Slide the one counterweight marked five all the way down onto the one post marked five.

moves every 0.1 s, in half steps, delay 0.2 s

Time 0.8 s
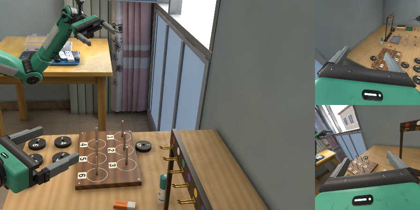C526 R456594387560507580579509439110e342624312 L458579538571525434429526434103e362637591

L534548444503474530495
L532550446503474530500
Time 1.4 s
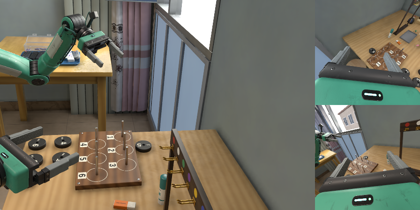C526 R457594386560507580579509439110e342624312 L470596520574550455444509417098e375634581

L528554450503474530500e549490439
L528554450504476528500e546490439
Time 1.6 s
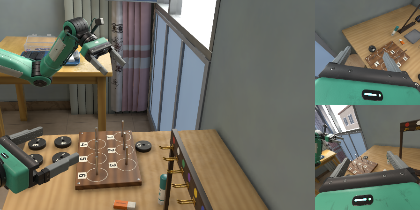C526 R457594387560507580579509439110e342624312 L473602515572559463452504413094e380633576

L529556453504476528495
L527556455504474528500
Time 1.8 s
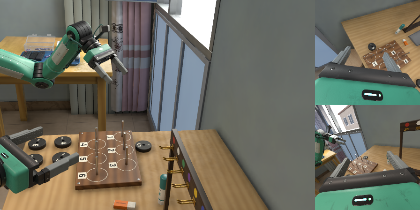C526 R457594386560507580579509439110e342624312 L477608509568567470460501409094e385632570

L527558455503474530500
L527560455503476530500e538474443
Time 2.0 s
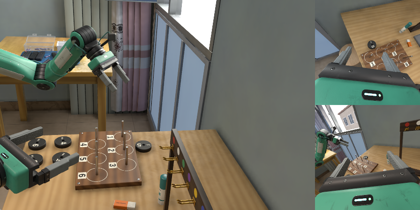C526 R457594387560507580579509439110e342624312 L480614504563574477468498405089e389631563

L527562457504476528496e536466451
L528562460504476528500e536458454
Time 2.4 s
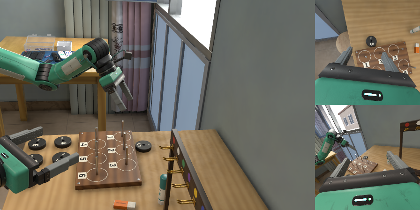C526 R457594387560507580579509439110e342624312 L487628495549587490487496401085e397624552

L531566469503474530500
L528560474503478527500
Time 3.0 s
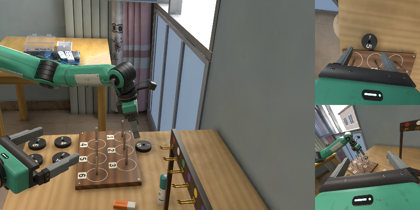C526 R457594386560507580579509439110e342624312 L496647486523597502511500401082e405613533

hold
hold
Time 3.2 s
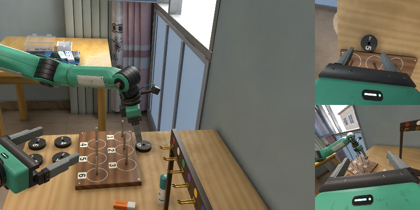C526 R457594387560507580579509439110e342624312 L497649486521598503514500401079e406611530

hold
hold
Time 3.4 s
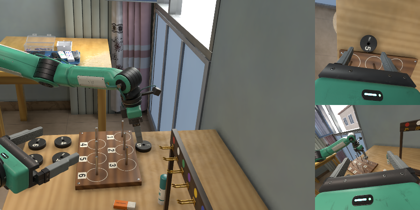C526 R457594387560507580579509439110e342624312 L497649486521598503514500401079e406611529

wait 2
L496496502
L495496503
L495496503
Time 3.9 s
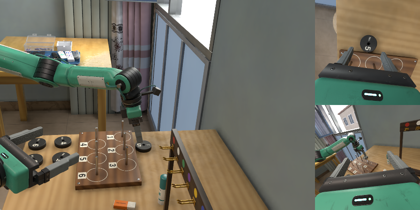C526 R457594386560507580579509439110e342624312 L497649486521598503514500401079e406611530

hold
hold
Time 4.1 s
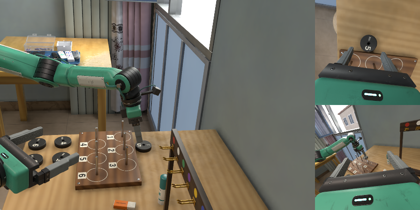C526 R457594386560507580579509439110e342624312 L497649486521598503514500401079e405611530

L499498501
L504506501
L513518501
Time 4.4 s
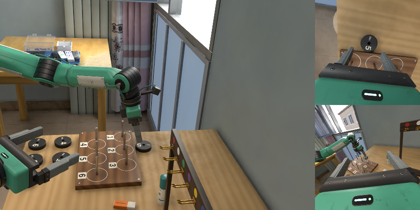C526 R457594387560507580579509439110e342624312 L497649486521598503514500401079e405611530

L520534502
L523542502
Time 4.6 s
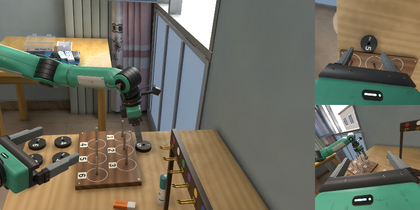C526 R457594387560507580579509439110e342624312 L498650486521598503514500401079e406611528

L518540500
L510532501
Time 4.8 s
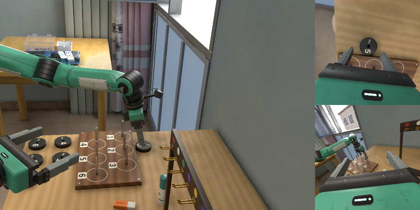C526 R457594387560507580579509439110e342624312 L500654486521598503514500401079e406610525

L504524501
L501518501
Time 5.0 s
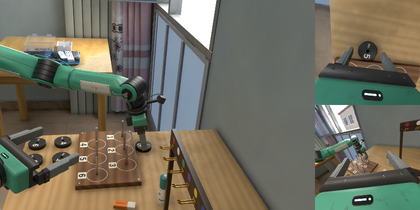C526 R457594386560507580579509439110e342624312 L502658486521598503514500401079e406610523

hold
L497502500
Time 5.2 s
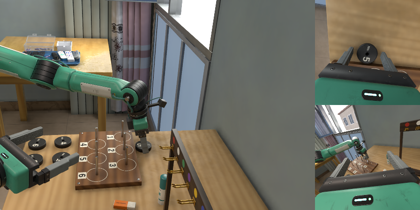C526 R457594387560507580579509439110e342624312 L503661486521598503514500401079e406610522

hold
L496498502
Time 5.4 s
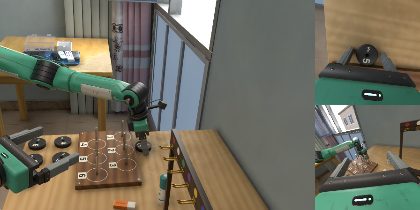C526 R457594387560507580579509439110e342624312 L503662486521598503514500401079e406610521

hold
L496498502500500500460
L496498502500500500460
L496498502500500500460
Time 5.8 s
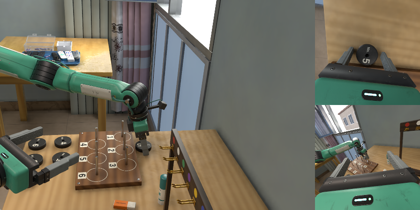C526 R457594387560507580579509439110e342624312 L503662486521598503514500401079e406610521

L497498500500500500490
L497496500499500499490
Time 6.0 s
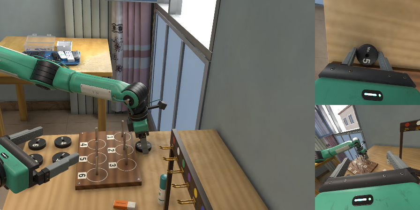C526 R457594387560507580579509439110e342624312 L503662486521598503514500401060e406610521

L497484500499500499490
L497466503500502500500
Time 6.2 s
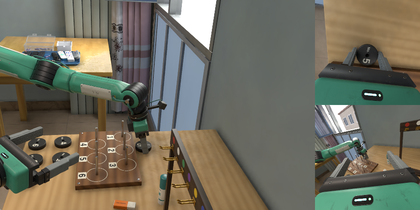C526 R457594387560507580579509439110e342624312 L503662486521598503514500401060e406610522

L496438502500504500500
L493416499500506500500
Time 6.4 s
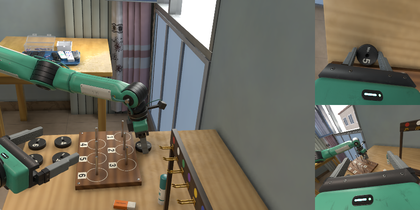C526 R457594387560507580579509439110e342624312 L503661486521598503514500401060e406609522

L489400498500508500500
L483392492500508500500
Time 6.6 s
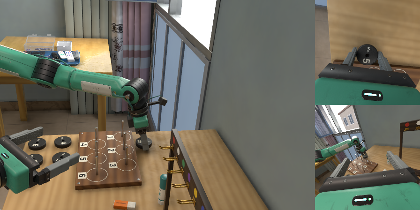C526 R457594386560507580579509439110e342624312 L503654486521598503512500401060e407606524

L472392486500508500500e506468505
L459398477500510500500
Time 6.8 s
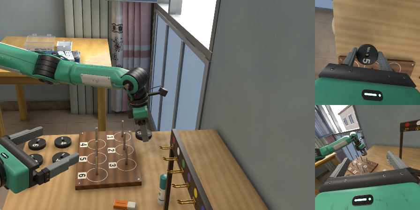C526 R457594387560507580579509439110e342624312 L502643486521598502509500400060e408602526

L440424465500510500500e501488520
L422454455500508500500e499502526
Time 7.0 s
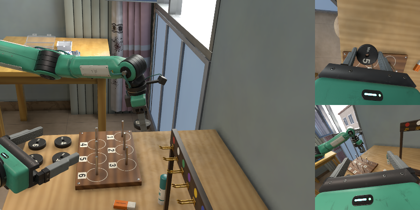C526 R457594387560507580579509439110e342624312 L499632483521598501506500400059e408600527

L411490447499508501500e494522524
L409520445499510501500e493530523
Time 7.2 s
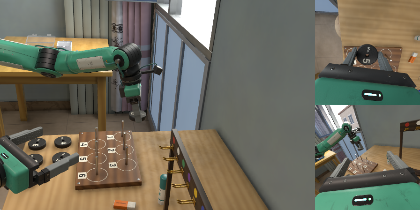C526 R457594386560507580579509439110e342624312 L492625479522598501502500400060e408601531

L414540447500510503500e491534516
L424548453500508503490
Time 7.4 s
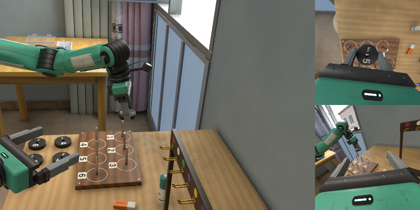C526 R456594387560507580579509439110e342624312 L483625473522598500499500400059e407604534

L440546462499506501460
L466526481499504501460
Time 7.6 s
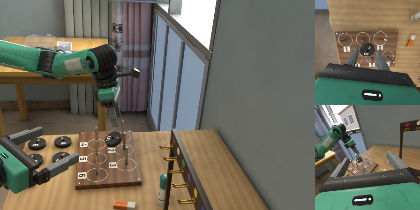C526 R456594387560507580579509439110e342624312 L475629468522598499496500400050e406608535

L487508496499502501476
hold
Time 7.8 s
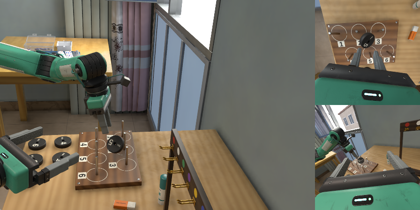C526 R457594386560507580579509439110e342624312 L470634464522598499494500400013e405611535

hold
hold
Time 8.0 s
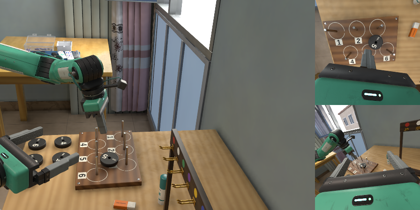C526 R457594387560507580579509439110e342624312 L469634464521598498493500400000e405611535

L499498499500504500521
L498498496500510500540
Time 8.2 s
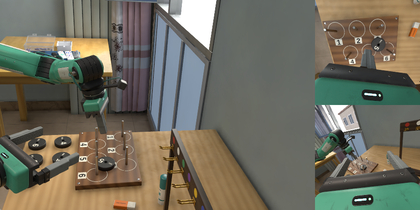C526 R457594387560507580579509439110e342624312 L469634464521598498493500400000e405611535

L500498492500518500540
L502498489500526500540
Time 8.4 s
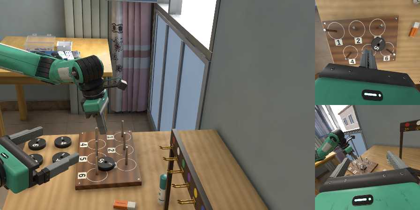C526 R457594387560507580579509439110e342624312 L469634463521598498491500400023e405611535

L502500486500532500527
L502502483500536500500
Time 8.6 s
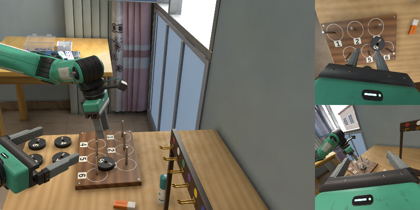C526 R457594387560507580579509439110e342624312 L469634462520598496484500401063e405610535

L503504484500538500500
L503504484500538500500
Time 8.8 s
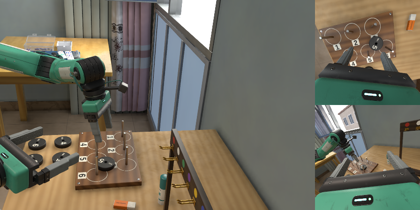C526 R457594387560507580579509439110e342624312 L470635461520598494472500404080e406609534

L502506486500538500500
L501508484500538500500
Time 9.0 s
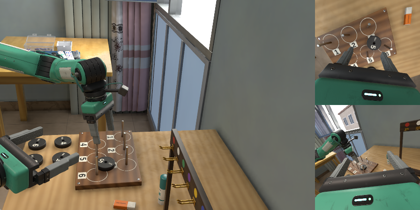C526 R457594386560507580579509439110e342624312 L471635459518598491458500409080e406608534

L501512487500538500500
L501512487500536500500
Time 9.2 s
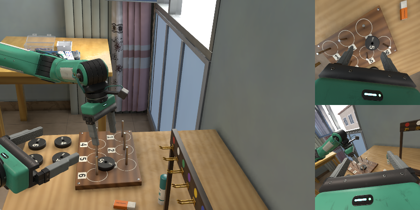C526 R457594387560507580579509439110e342624312 L471636457517598489446500416080e406608533

L501512490500536500500
L501514490500538500500
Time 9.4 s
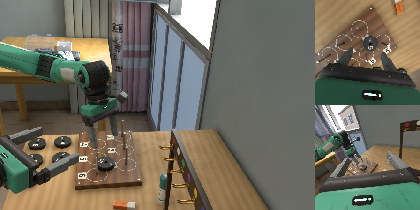C526 R457594386560507580579509439110e342624312 L471638456515598487435500424080e406608532

L501518490500536500500
L499526489500530500500
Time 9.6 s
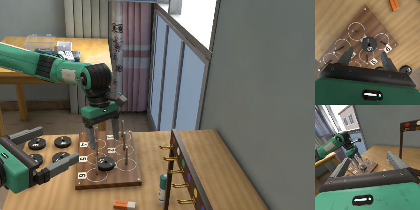C526 R457594386560507580579509439110e342624312 L472640454513598486425500434080e406607531

L501544487500516500500e495522479
L502560489e493530478
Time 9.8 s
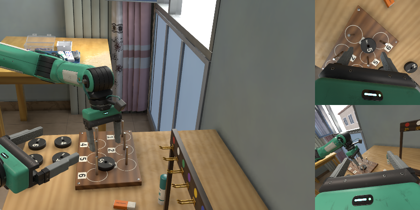C526 R457594387560507580579509439110e342624312 L472642453510598484417500444080e406608530

L500558492e492530482
L500542497
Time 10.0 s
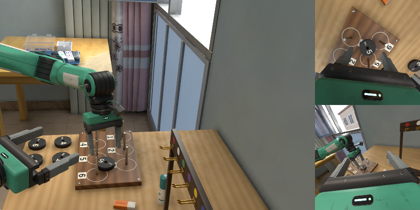C526 R457594387560507580579509439110e342624312 L472647451509598484415500448080e406611528

L499528499
L497520500
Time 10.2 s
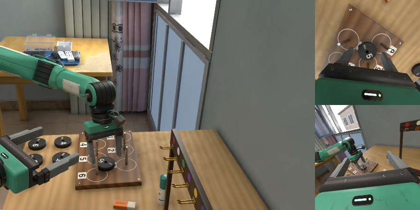C526 R457594386560507580579509439110e342624312 L473654451509598484415500448080e405614527

L497510500
hold
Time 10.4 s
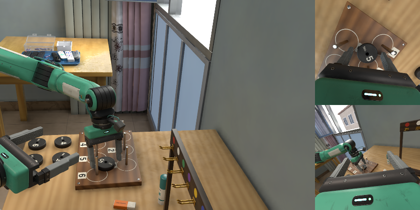C526 R457594387560507580579509439110e342624312 L473656451510598484415500448080e404615527

hold
L499498501500502500460
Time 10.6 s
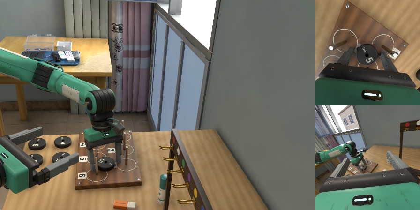C526 R457594387560507580579509439110e342624312 L473657450510598484415500448080e404615527

L499498501500502500460
L497498500500500500460
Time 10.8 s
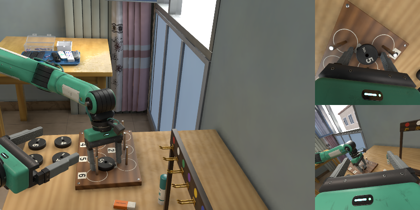C526 R457594387560507580579509439110e342624312 L473657450510598484415500448078e404615527

L496498502500500500490
L496496502500500500490
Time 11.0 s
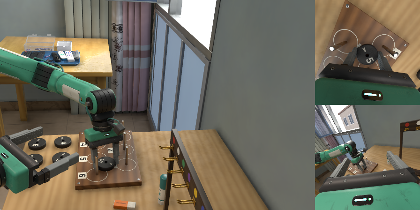C526 R457594387560507580579509439110e342624312 L473658451510598484414500448059e404615527

L497484503500498500490
L499470501
